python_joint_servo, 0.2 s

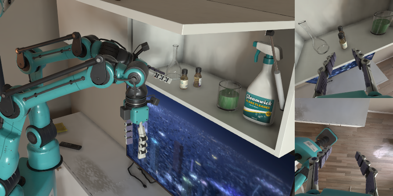R joints 0 19 66 0 90 143, 544 -175 1531, 0 0 -100, 60 -80 0, 80. L joints -21 -1 70 -56 58 -110, 597 149 1659, 75 46 -48, 52 -85 0, 56. Torso joints 372. Camera 706 -1082 2141, -13 90 -42, 99 15 3
right.servo_j([-0.006, 0.327, 1.146, 0.002, 1.571, 2.500])
right.gripper.move(0.080)
left.servo_j([-0.373, -0.019, 1.226, -0.973, 1.015, -1.917])
left.gripper.move(0.056)
torso.move(0.372)

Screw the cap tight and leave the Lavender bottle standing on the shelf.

right.servo_j([-0.006, 0.328, 1.146, 0.002, 1.571, 2.500])
left.servo_j([-0.389, -0.026, 1.217, -0.975, 1.031, -1.909])
